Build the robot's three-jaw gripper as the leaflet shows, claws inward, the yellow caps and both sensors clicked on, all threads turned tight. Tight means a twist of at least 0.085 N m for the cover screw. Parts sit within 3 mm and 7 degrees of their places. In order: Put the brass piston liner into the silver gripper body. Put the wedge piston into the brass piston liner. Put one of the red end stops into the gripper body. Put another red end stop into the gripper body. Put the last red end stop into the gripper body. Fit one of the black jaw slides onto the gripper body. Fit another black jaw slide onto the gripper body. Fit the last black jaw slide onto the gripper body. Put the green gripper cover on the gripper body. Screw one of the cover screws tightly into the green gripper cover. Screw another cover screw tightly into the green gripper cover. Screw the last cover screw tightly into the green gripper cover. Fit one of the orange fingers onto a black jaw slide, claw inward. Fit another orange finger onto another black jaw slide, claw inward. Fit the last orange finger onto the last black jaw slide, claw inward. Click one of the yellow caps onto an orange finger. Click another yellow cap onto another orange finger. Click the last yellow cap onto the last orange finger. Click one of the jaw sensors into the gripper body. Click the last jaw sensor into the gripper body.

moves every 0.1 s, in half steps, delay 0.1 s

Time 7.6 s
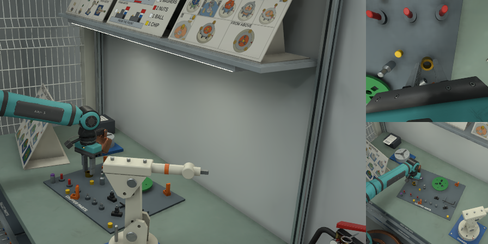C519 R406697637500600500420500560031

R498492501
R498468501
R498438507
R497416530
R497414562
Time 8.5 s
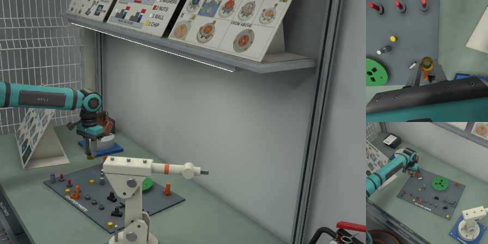C519 R406681655500600499420500560031

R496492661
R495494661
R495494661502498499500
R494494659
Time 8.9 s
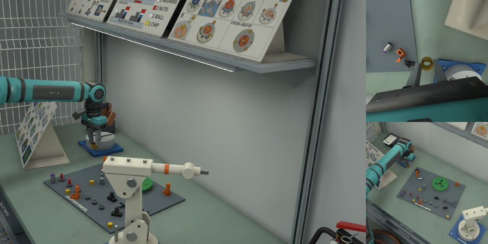C519 R406680682500600499420501560031

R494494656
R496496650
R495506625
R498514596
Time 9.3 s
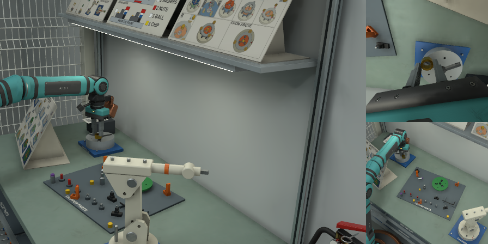C519 R405680707500600499419501559031

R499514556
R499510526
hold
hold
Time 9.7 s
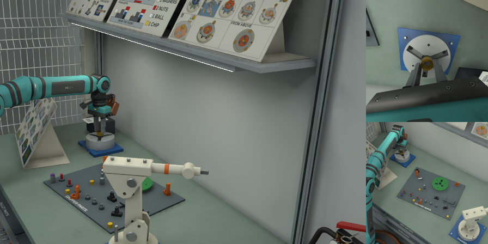C519 R405682717500600499419501559031

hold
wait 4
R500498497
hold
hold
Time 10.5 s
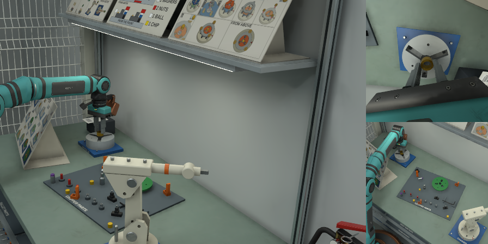C519 R405683717500600500419501559031

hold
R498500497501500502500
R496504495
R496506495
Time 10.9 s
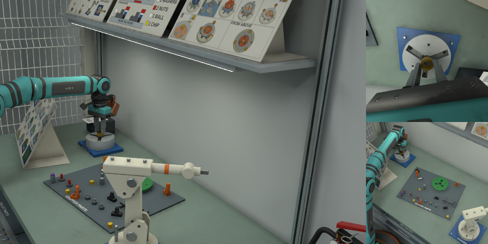C519 R405683717500600500419500559031

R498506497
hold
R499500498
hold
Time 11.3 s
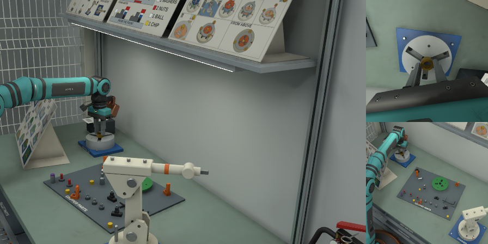C519 R405685717500600500419500559031

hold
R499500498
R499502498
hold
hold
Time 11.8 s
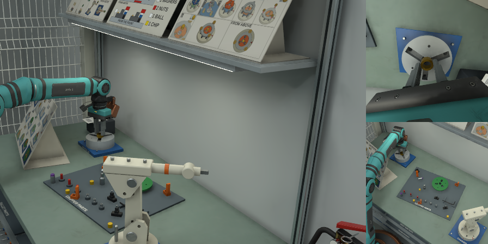C519 R405685717500600500419500559031

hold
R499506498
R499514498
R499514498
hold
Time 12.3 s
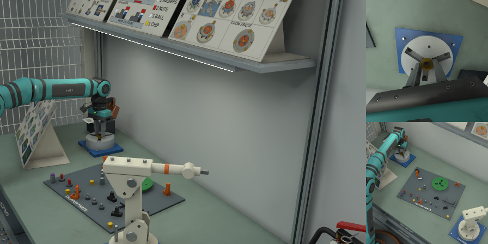C519 R405687717499600500419500559031

hold
hold
R499498498500500500510
R499498498500500500508
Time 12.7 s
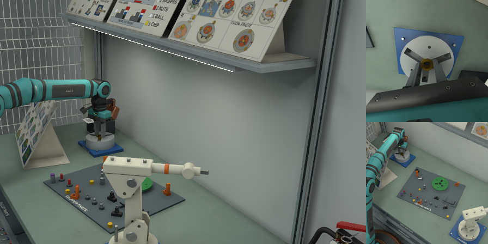C519 R405687716500600500419500559041

hold
hold
R499496498
R499484498
R499474498499500498500
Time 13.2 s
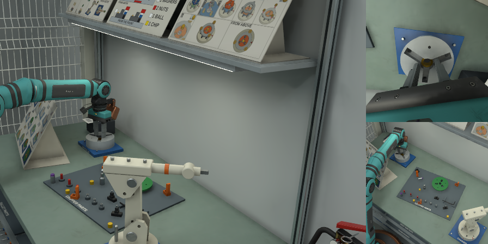C519 R405687716499600500419500559039

R499474498
hold
hold
hold
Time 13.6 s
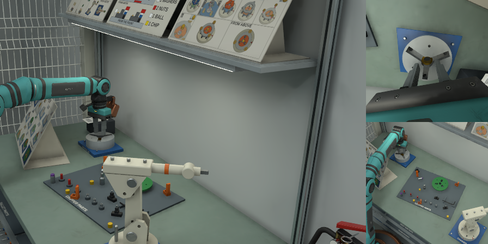C519 R405684716500600499419500559039

hold
R501494477500500500484
R507490452
R513488413
R519490387
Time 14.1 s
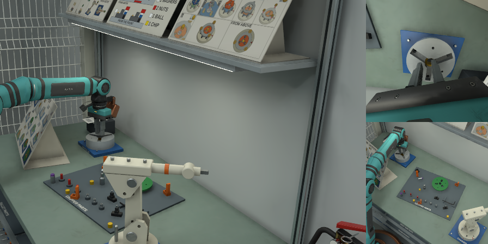C519 R406684710500600499419500559023

R522494365
R524496353
R526498349
R525498348500502500500
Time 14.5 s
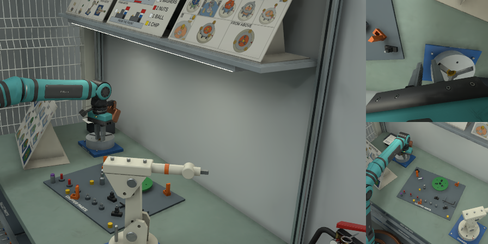C519 R410683687500600500419500559023

R525498348
R525496348
R527496348
R527496348
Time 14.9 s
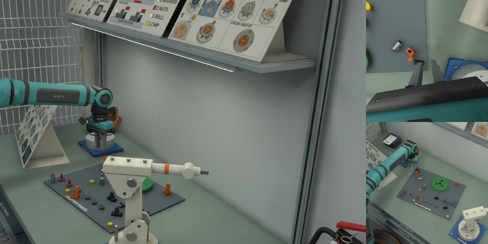C519 R415683662500600500420499560023

R526498348
R525498349
R523498350
R522500359
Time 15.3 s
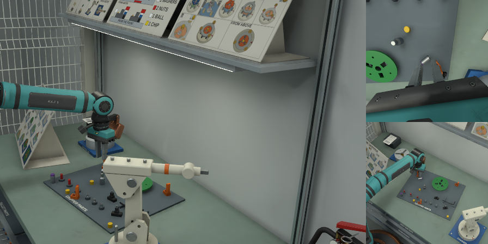C519 R420683637500600500420499560023

R519508381
R514516412
R508514447
hold
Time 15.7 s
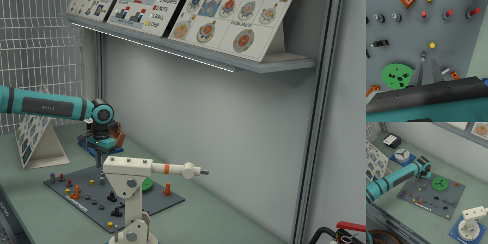C519 R423685621500600500420500560023

hold
R499498498
hold
hold
hold
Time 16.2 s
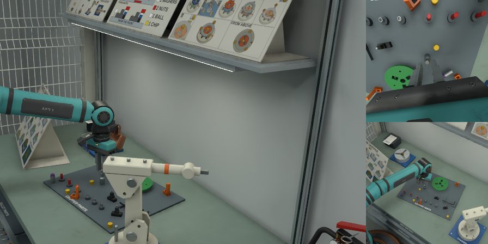C519 R423686620500600500420500560023

hold
R496498501
hold
R496496501
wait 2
R497514500
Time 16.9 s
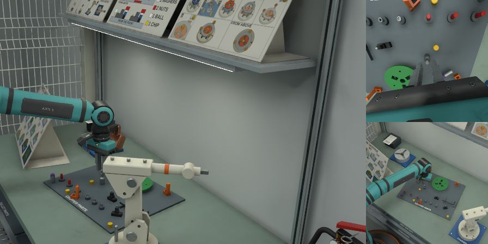C519 R423686620500600500420500560023

R497528502
R497532502
R498524501
R497512500
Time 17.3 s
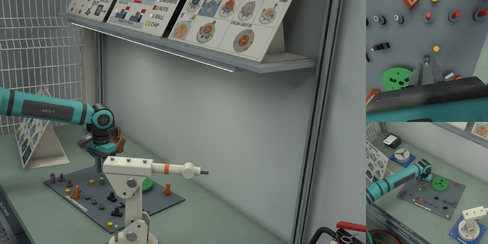C519 R423690620500600500420500560023

hold
R497500500
hold
hold
R497498500502502499477
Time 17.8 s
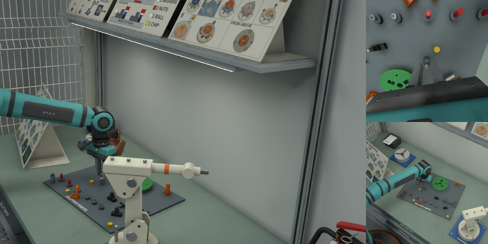C519 R423691620500600500420500560023

hold
R497496500
R497496500500500500500
R497482500
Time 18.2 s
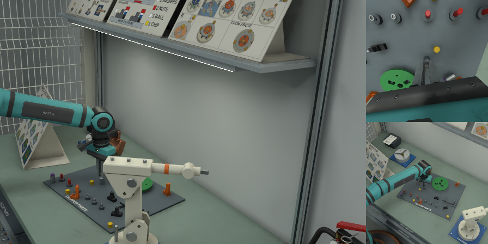C519 R422691620500600500420500560011

R497456500
R495430514
R491414534
R486422571
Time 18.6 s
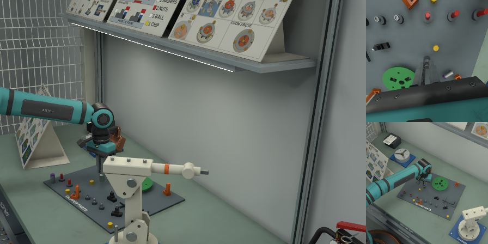C519 R422684621500600500420500560011

R480446606
R473472631
R472486642500498500500
R471492647
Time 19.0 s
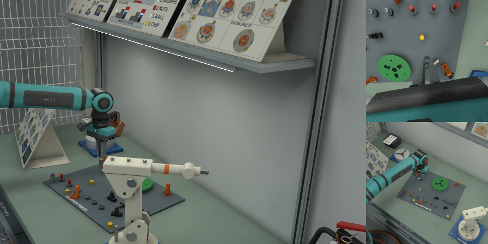C519 R419676638500600500420500560011

R472494649
R471494649
R471496649
R470496647
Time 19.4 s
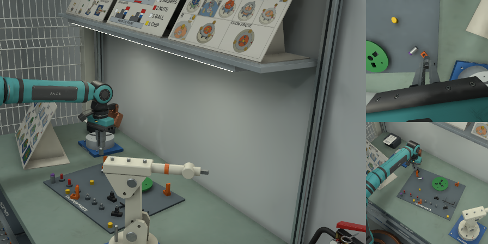C519 R415675663500600499420501560011

R471496649
R471496649
R471496649
R471496646
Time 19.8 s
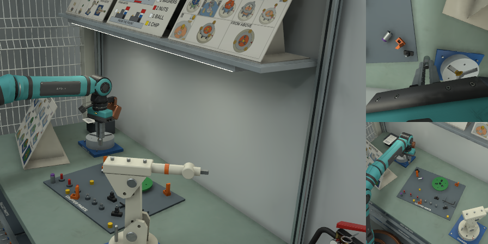C519 R411675687500600499420501560011

R473496642
R477502627
R481512602
R486516568
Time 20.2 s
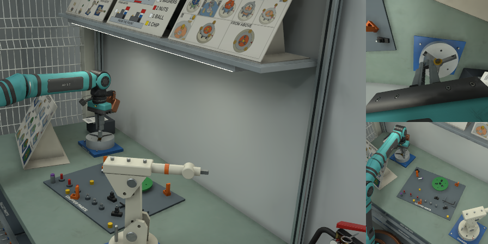C519 R406675710500600499420501560011

R492512536
R495506514
R500502503500498500500
hold
